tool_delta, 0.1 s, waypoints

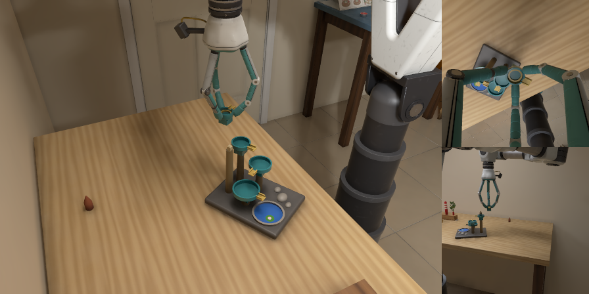R 8 405 660, 0 100 1, 60 -1 80, 28, tips 0 -21 199, 17 10 199, -18 11 199. Base. Camera 588, 0 61 80, 100 0 0

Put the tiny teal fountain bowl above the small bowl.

R451449503501499501485t500510497i486492495m515490495 B500501500
